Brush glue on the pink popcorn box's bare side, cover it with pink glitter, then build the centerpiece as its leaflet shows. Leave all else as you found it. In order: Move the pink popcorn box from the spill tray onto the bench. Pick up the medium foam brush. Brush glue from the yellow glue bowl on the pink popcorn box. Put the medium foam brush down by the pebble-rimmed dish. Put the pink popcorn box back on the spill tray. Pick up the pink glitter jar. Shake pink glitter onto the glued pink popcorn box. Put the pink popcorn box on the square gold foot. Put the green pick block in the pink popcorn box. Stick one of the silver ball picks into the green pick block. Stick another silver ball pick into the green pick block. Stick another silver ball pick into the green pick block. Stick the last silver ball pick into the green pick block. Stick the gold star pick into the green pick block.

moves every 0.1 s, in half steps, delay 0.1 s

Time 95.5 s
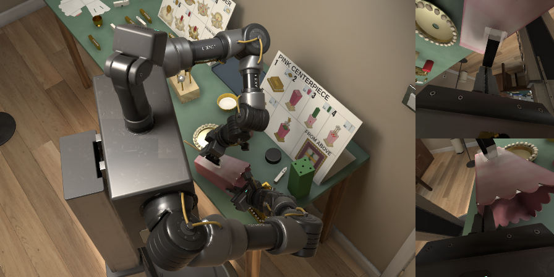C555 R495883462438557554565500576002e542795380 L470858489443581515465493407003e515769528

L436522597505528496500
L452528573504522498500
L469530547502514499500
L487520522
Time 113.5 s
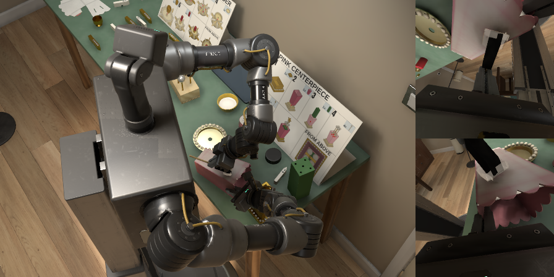C555 R495883462438557554565500576002e542795380 L479858475442580514477500403003e522768515

L463526543504510516500
L484520519
hold
hold
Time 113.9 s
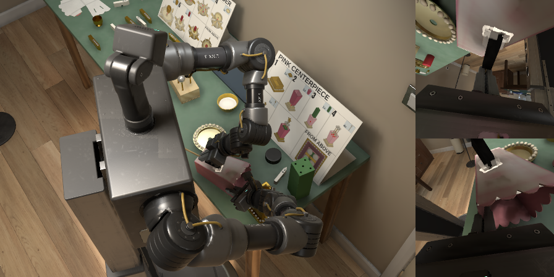C555 R495883462438557554565500576002e542795380 L472862483436575519471500404003e519773517

hold
hold
L502500499503500503500
L509500494
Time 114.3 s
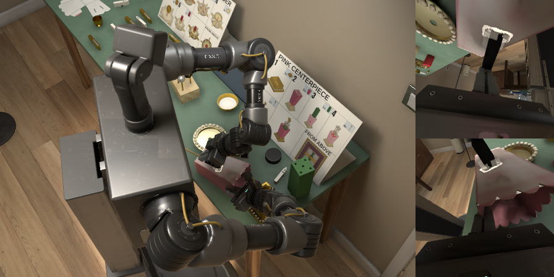C555 R495883462438557554565500576002e542795380 L472862483436574520470500404003e520773516

L514498488
L521498483
L526498479499498498500
L529498475498498494500
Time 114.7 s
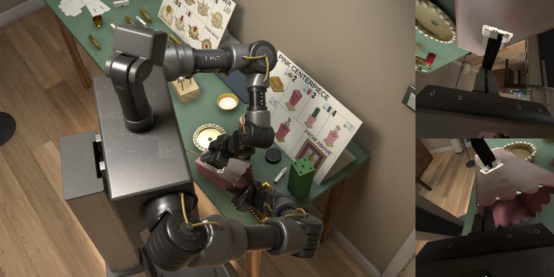C555 R496883461438557554566500575002e542795380 L475861481435573521471501404003e521772513

L529496475
L529496475498500494500
L528496478
L521498483
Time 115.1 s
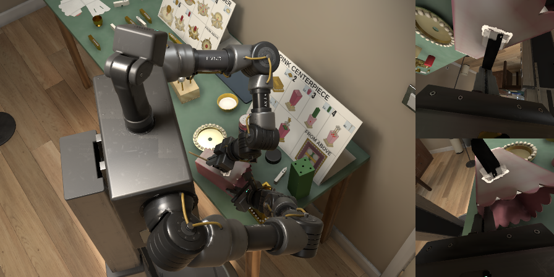C555 R496883462438557554566500575002e542795380 L481861476437575520471501404003e523770510

L511498491
L505500496
hold
L500502500499500498500
